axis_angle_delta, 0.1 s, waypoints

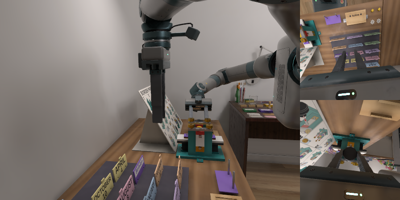R 411 -53 92, -16 85 -50, -98 -18 0, 54. L 450 349 238, 1 -1 -100, -18 98 -1, 33. Camera 282 793 363, 39 -90 -17, -92 -39 -3

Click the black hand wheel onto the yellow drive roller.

right position: 0.0 0.1 0.0; rotation: 0.85 0.15 -0.51 0.6; gripper: 7.0
left position: 0.0 -0.1 0.0
